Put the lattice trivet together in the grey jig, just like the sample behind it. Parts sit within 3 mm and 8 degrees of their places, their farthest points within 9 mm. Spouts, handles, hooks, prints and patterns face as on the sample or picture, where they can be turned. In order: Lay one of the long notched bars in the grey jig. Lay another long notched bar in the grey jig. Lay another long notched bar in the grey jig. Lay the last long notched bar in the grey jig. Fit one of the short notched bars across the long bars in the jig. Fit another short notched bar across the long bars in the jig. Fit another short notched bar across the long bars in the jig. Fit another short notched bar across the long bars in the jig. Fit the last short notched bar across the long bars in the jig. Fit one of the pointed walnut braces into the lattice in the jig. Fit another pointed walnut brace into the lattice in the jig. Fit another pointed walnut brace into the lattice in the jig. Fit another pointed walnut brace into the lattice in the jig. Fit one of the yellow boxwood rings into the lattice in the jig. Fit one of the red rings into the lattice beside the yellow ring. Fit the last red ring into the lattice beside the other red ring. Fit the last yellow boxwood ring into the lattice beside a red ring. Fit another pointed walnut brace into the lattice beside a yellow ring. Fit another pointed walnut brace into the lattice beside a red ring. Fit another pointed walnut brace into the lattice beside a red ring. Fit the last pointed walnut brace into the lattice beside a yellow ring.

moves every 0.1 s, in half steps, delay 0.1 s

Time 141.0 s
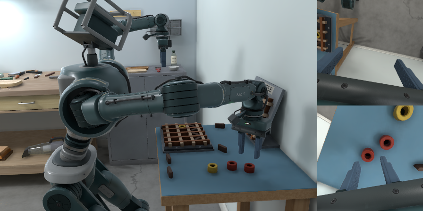C518 R570618455499600500427500568043e511553410 L504562606499600500497500600110e433520623

R500512500
hold
hold
hold
R500510500
R500522500
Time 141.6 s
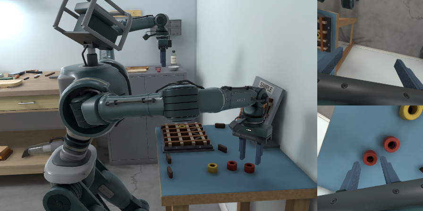C518 R570621454500600500427500568043e511554410 L504563606499600500497500600110e433520623

R500528500
R500524500
R500514500
hold
hold
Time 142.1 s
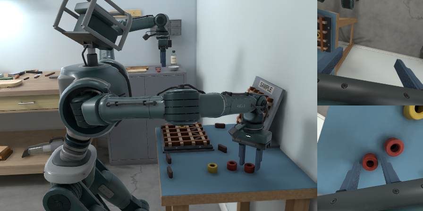C518 R570626454500600500427500568043e511557410 L504563606499600500497500600110e433520623

R500500500500500500460
R500500500499500502460
R500500500499500502460
R499500502500500500467
hold
hold
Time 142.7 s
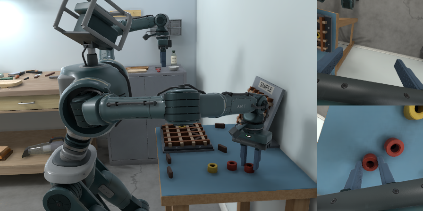C518 R570626454500600500427500568032e511557410 L504563606499600500497500600110e433520623

hold
R501472498
R499446504
R485430524e495462507
R471436547497500501500e500460517
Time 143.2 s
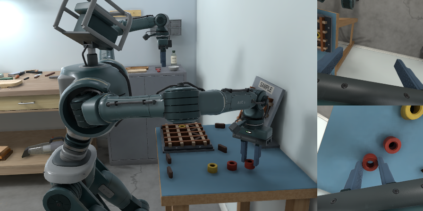C518 R570619455500600500427500569032e511552410 L504563606499600500497500600110e433520623

R456454569497500503500e504466525
R449476584e510476531
R445494589499500504500
R444498591499500504500
R442502592497500503500
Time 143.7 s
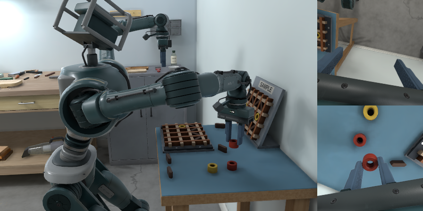C518 R558610474498600498427500569032e513546419 L504562606499600500497500600110e433520623

R443502590
R444500591499500502500e514486556
R444500591499500504500e513484564
R444500591
R444500591499498502500
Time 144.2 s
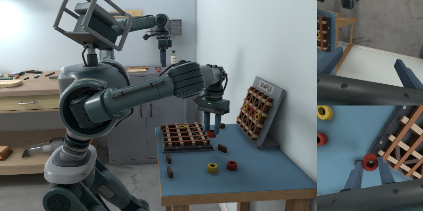C518 R543611498496600495427500569032e517543434 L504563606499600500497500600110e433520623

R445502589499500502500
R444502591499500504500e505494580
R445504589497500503500
R446508587
R454518571
